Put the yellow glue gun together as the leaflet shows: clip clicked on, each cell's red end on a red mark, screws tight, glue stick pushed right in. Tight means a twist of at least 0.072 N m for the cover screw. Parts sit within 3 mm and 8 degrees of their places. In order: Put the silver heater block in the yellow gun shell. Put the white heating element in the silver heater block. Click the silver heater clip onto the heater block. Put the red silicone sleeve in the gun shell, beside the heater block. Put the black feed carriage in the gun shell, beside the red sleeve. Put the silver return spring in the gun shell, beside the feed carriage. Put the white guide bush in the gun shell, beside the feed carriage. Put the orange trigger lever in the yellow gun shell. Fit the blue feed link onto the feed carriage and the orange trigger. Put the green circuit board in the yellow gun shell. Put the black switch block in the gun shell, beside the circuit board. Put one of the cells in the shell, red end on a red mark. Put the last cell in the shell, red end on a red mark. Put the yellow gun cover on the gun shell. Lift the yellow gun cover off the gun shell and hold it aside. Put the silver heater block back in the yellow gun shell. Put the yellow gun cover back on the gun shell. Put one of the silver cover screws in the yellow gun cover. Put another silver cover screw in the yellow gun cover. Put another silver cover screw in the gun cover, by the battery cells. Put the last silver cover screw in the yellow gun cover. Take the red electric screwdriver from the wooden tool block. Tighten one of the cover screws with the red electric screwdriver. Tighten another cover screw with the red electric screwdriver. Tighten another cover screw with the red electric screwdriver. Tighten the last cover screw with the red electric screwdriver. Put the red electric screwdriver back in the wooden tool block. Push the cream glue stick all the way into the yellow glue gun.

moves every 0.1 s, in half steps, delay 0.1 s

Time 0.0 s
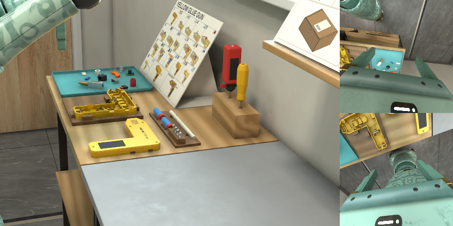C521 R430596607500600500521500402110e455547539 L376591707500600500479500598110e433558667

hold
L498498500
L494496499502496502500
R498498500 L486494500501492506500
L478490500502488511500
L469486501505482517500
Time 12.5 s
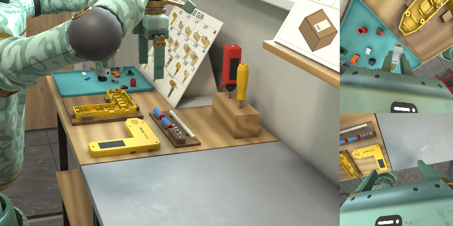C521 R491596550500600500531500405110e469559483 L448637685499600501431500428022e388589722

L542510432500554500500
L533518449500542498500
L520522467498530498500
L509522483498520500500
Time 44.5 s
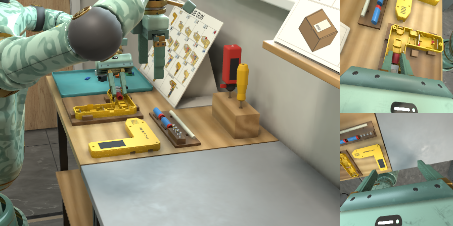C521 R491596550500600500531500405110e469559483 L463648656520575437405500470022e387602721

hold
hold
hold
hold
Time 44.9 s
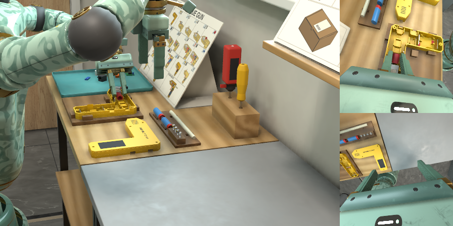C521 R491596550500600500531500405110e469559483 L463648656520575437405500470022e387602721

L498482500
L497464508504496501514
L488462539513488504500
L476470571523480508500
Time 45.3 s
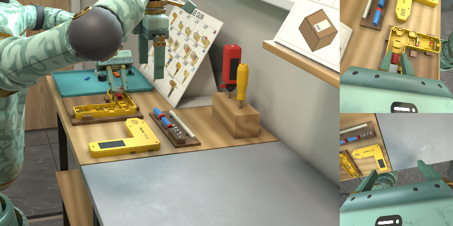C521 R491596550500600500531500405110e469559483 L463645657521576438405500469036e387600721

L469484592528476513500
L467494604530474515500
L466500612532474517500
L463500614531474519500
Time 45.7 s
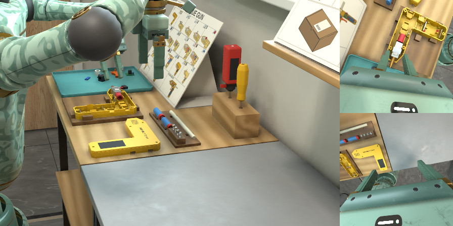C521 R491596550500600500531500405110e469559483 L458640672523586455411500455036e377594723

L464500612529472521500
L466502610527472521500
L467504604527474523500
L468510594525476522500
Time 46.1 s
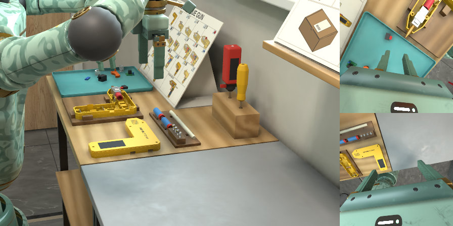C521 R491596550500600500531500405110e469559483 L449640700515597481424500435036e370590723

L476522575519480519500
L483532556516484517500
L491534531512490512500
L494528511507494507500
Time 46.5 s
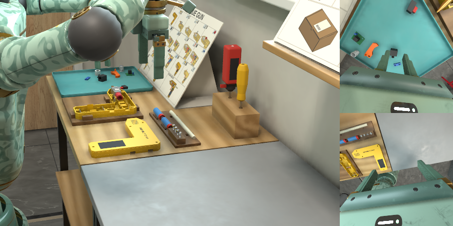C521 R491596550500600500531500405110e469559483 L443645717503600497435499424036e370591723

L498518502503496505500
L498510500
hold
L500500500
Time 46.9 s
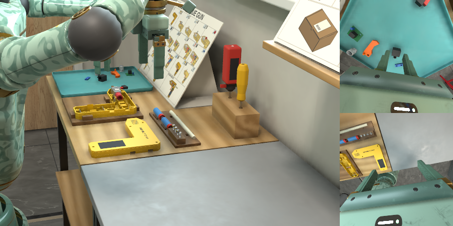C521 R491596550500600500531500405110e469559483 L443649718499600500438499422036e372592723

L500500500
hold
L498500500
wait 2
L500506500
L498514500
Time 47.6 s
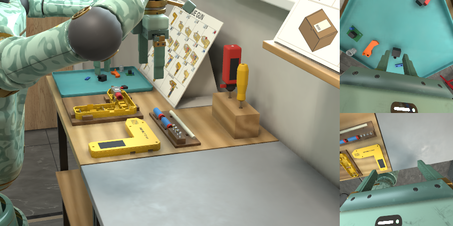C521 R491596550500600500531500405110e469559483 L443650719499600500437499422036e372592723

L498514500
L498512500
L500508500
L500504500
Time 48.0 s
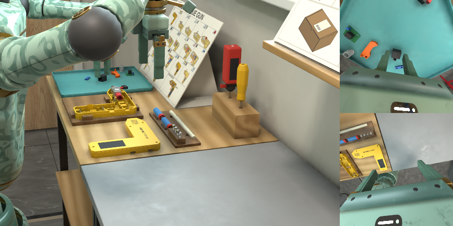C521 R491596550500600500531500405110e469559483 L443652719498600500438499422036e372592723

L500502500
hold
hold
L498500500500500498485
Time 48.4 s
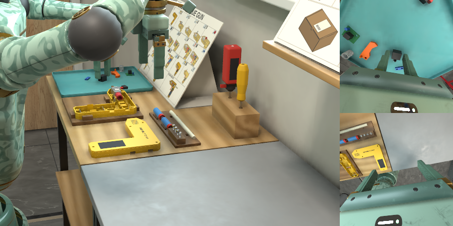C521 R491596550500600500531500405110e469559483 L443653719498600500437499422036e372593723

hold
hold
hold
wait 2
L500480500
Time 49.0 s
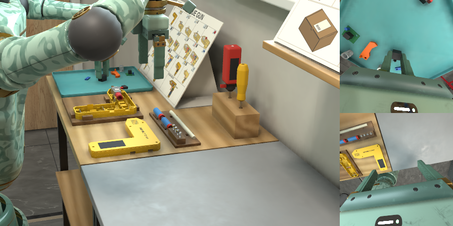C521 R491596550500600500531500405110e469559483 L443654719499600500437500422024e371593723

L501458496500498502500
L503438484500490502500
L509430467500480500500
L521446435500470500500e532488501
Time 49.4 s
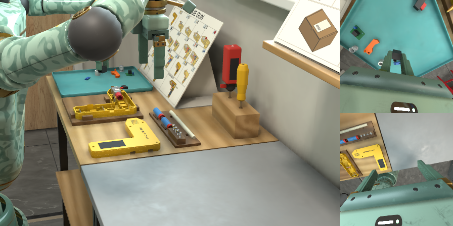C521 R491596550500600500531500405110e469559483 L443643716499600500442500418024e372591723

L530470404500462502500e557494499
L534488388500460502500
L535496384500460500500
L535500386498462500500
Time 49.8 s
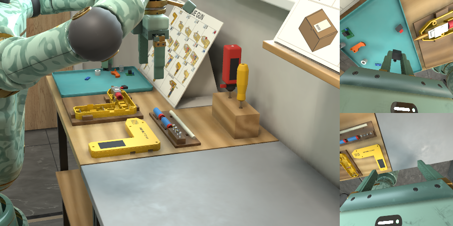C521 R491596550500600500531500405110e469559483 L450638698498600501464500407024e383590723

L535500386498462500500
L535500386498460500500
L533502386498460500500
L532502390498462500500
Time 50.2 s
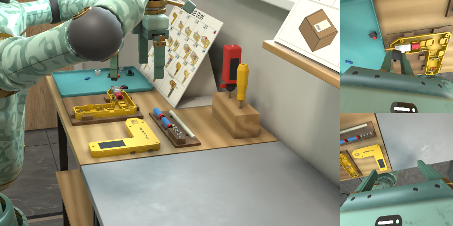C521 R491596550500600500531500405110e469559483 L459638670498600501498501400024e404594718

L531506398500464500500
L524514417500470500500
L519522436498476498500
L510526461498482498500
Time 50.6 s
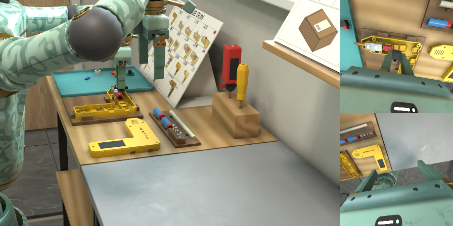C521 R491596550500600500531500405110e469559483 L465639651498600501521501402024e423598706

L505524485500488500500
L501518494
L500512498
L498506500
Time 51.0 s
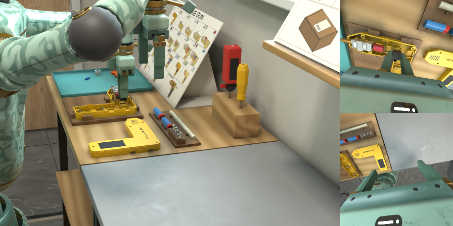C521 R491596550500600500531500405110e469559483 L467645646498600500530501405024e426603703

L498504502
hold
hold
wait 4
L498502500500500498500
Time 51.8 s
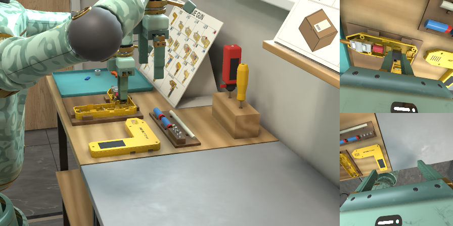C521 R491596550500600500531500405110e469559483 L467646646499600500530501405024e426603703

L500506502
L500508502500500498500
L500510500
L500508500
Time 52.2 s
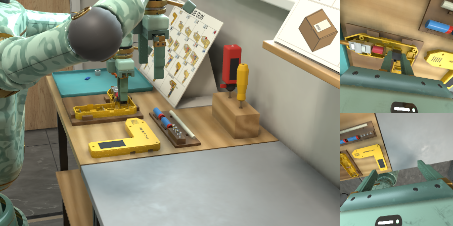C521 R491596550500600500531500405110e469559483 L467647646500600501530501405024e425604703

L500504500
L498502500
L498502498
L500502498
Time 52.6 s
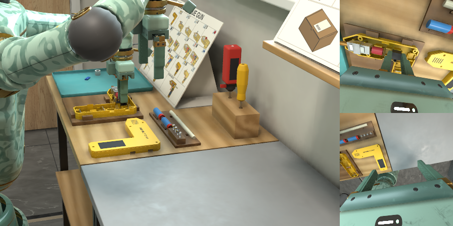C521 R491596550500600500531500405110e469559483 L467649646500600501530501405024e425605703

hold
hold
hold
L498500500500500500510
L498500500500500500503
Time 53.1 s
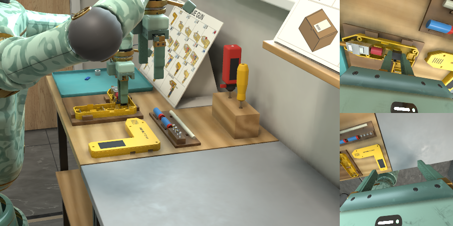C521 R491596550500600500531500405110e469559483 L467649646500600501530501405024e425605703

hold
hold
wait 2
L500482500
L499464504500502500500
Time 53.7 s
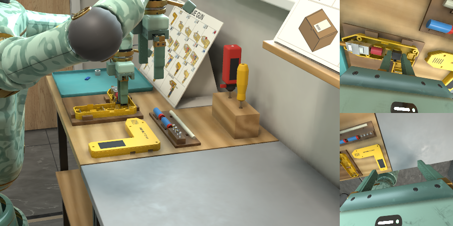C521 R491596550500600500531500405110e469559483 L467649646500600501530501405027e425605703

L496458526499512504500
L493462556498524512500
L492476584497534516500
L493490604497538518500
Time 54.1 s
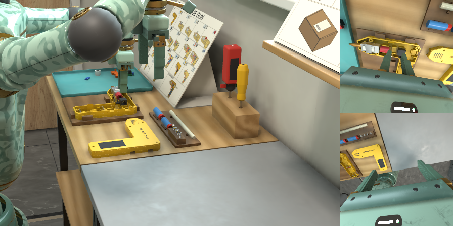C521 R491596550500600500531500405110e469559483 L466641652496600500521501402027e423599706

L491498614499540520500
L490498614501540518500
L490498614503540519500
L492498612505540519500
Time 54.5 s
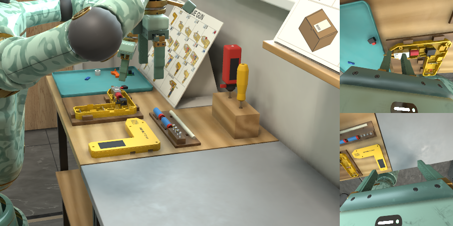C521 R491596550500600500531500405110e469559483 L464640676482598501491500400027e413590713

L491500614507542517500
L489500616509542518500
L490498614511540518500
L491498614514540516500
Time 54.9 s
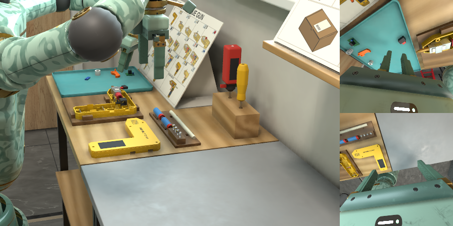C521 R491596550500600500531500405110e469559483 L462640702470595512461499408027e409582715

L491498614514542516500
L492500612514542514500e496492501
L493502606514540512500e489500504
L492506598515536510500
